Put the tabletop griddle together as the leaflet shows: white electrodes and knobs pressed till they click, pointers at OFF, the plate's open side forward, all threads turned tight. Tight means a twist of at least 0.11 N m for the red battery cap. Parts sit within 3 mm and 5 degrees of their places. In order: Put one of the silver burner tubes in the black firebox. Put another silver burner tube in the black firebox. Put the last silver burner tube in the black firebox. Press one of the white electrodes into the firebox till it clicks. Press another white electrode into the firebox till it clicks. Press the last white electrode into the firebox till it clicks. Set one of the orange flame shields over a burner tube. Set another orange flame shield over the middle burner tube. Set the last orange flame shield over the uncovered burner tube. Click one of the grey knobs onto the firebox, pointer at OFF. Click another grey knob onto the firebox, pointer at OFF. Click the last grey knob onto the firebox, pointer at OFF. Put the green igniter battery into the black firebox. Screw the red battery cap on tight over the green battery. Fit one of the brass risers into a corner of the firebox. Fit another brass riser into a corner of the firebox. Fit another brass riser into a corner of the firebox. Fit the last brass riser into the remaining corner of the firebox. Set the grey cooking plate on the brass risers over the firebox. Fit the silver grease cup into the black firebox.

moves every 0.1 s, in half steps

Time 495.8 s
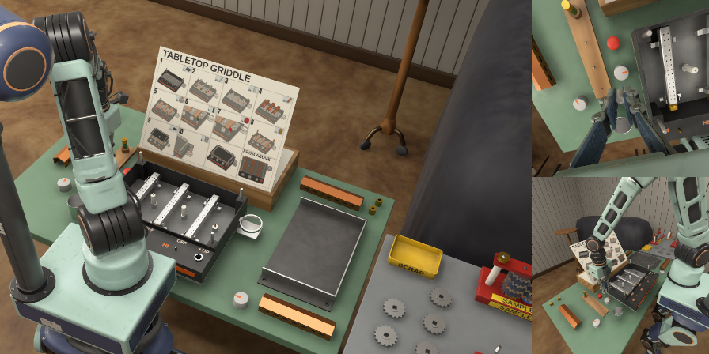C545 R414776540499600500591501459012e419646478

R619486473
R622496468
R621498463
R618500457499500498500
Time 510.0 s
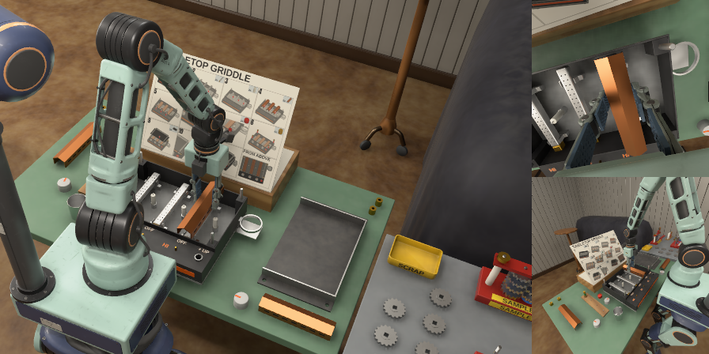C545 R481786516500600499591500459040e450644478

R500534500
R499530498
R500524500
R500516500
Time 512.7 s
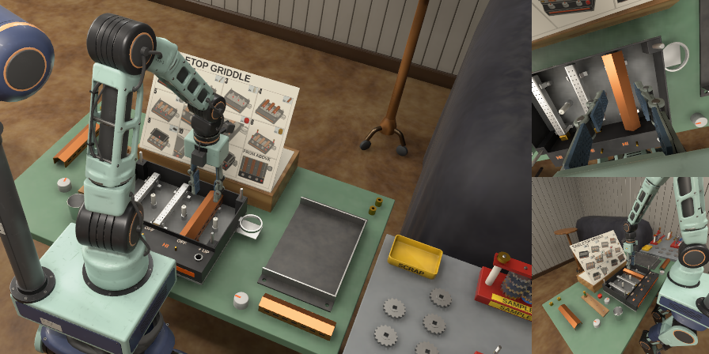C545 R481777515500600499591500459050e447641470

B490512500
B485518500
B481524500
B477528500
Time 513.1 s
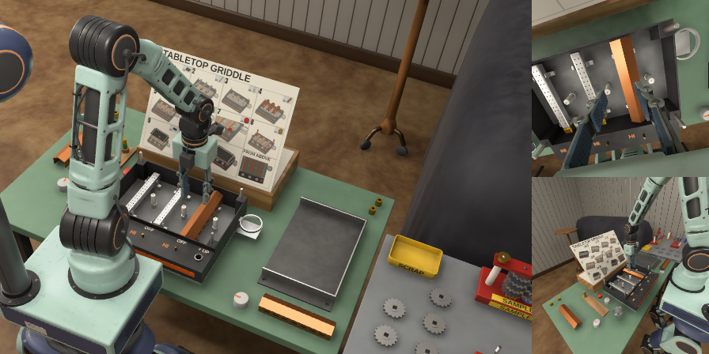C545 R472777512499600499591500459050e438641467

B475531500
B473534500
B472535500
B472535500
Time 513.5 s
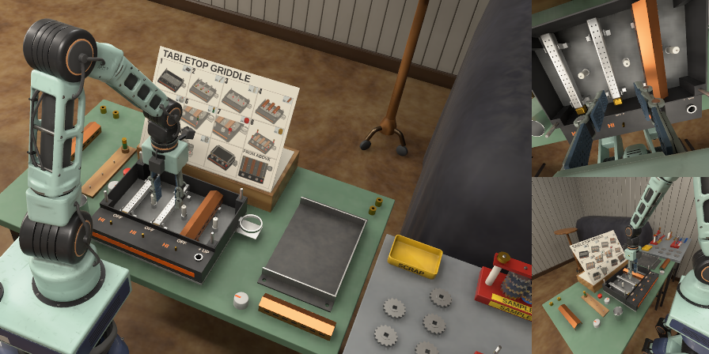C545 R454777507500600499591500459050e420641461

B473533500
B474531500
B477528500
B481524500
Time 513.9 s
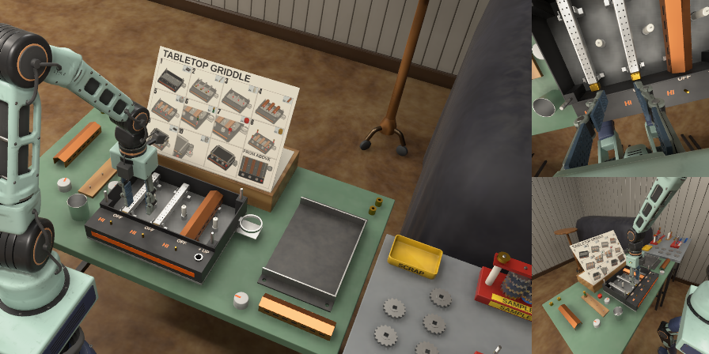C545 R437777501500600499591500459050e404641456

B486518500
B490512500
hold
hold
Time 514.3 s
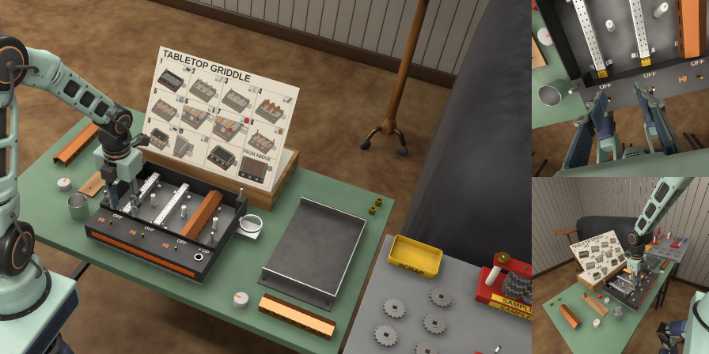C545 R430777499500600499591500459050e397641454

hold
hold
hold
R509500492500504500500
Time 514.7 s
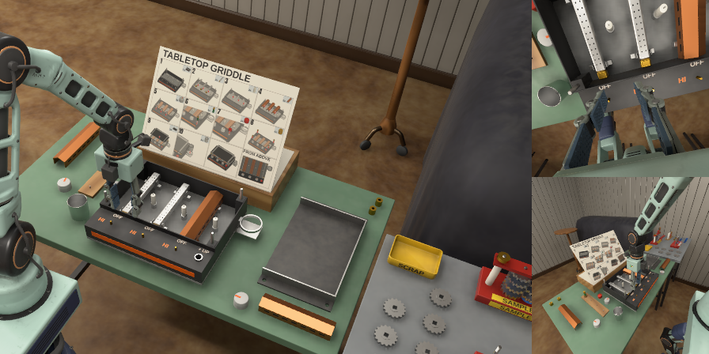C545 R431777499500600499591500459050e397641454

R520500483500510500500
R537500469500518500500
R553500455500526500512
R575500440500536500500
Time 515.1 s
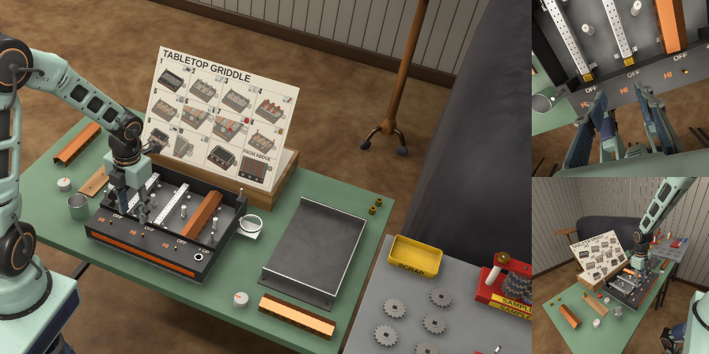C545 R438777493499600499585500448051e399641452

R590500429500544500500
R600500423500548500500
R603500426499548498500
R607500431499548498500
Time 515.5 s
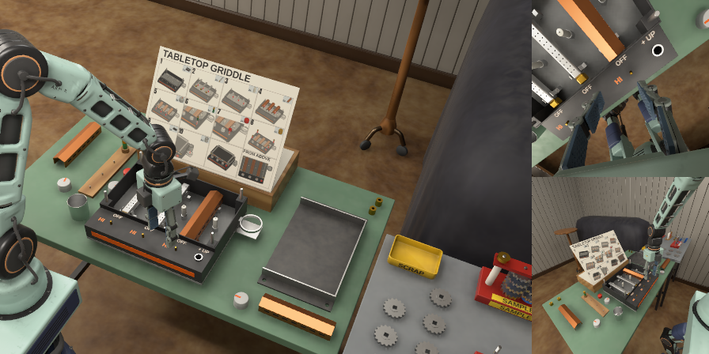C545 R459777477499600500563501422062e407642452

R609500434499548498500
R610502438499548498500
R611502440499550498500
R613504444499548498500
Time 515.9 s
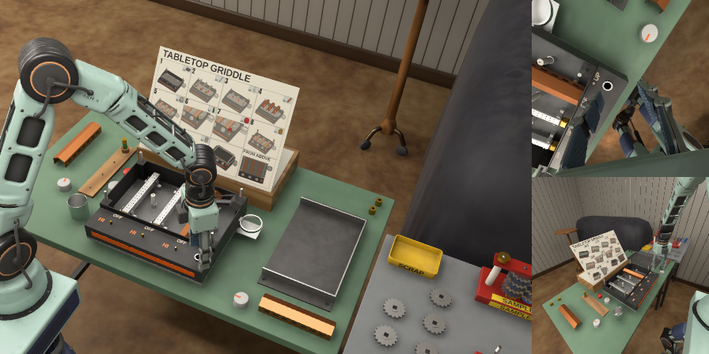C545 R482777464498600500530500405062e420647456

R615506447500550497500
R619516452500550497500
R619524455500548497500e583566521
R618530457499548498500
